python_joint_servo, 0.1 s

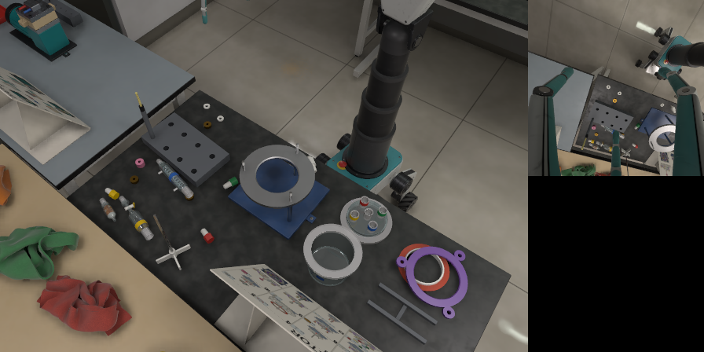R joints 106 93 -96 112 -88 99 109, 355 -457 371, 0 1 -100, 0 100 1, 175, tips 0 -96 200, 83 48 200, -83 48 200. Torso joints 462. Base. Camera 1031 519 1130, -37 -43 -82, -74 68 -2
arm.servo_j([1.848, 1.617, -1.682, 1.948, -1.528, 1.729, 1.907])
arm.gripper.move(0.175)
arm.move_thumb(0.000, -0.096, 0.200)
arm.move_index(0.083, 0.048, 0.200)
arm.move_middle(-0.083, 0.048, 0.200)
torso.move(0.462)
base.move(0.000, 0.000, 0.000)

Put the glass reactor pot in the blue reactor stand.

arm.servo_j([1.851, 1.604, -1.679, 1.960, -1.527, 1.735, 1.929])
base.move(0.026, 0.036, 0.000)
